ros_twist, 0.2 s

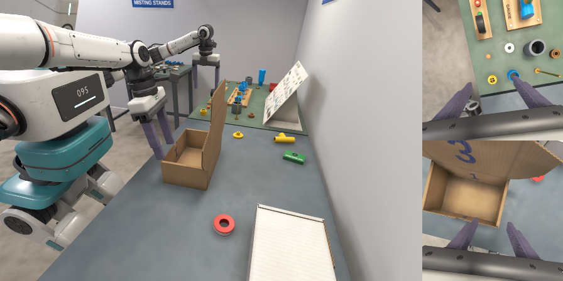R 424 -74 926, 21 0 -98, -3 -100 0, 73. L 467 488 952, 1 9 -100, 98 -19 -1, 103. Base. Camera 612 -553 1255, -9 85 -52, 99 12 3

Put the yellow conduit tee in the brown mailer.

right_twist: {linear: {x: 0.000, y: 0.000, z: 0.000}, angular: {x: 0.00, y: 0.00, z: 0.00}}
right_gripper: {position: 0.073}
left_twist: {linear: {x: 0.000, y: 0.000, z: 0.000}, angular: {x: 0.00, y: 0.00, z: 0.00}}
left_gripper: {position: 0.103}
cmd_vel: {linear: {x: 0.039, y: 0.000}, angular: {z: -0.15}}
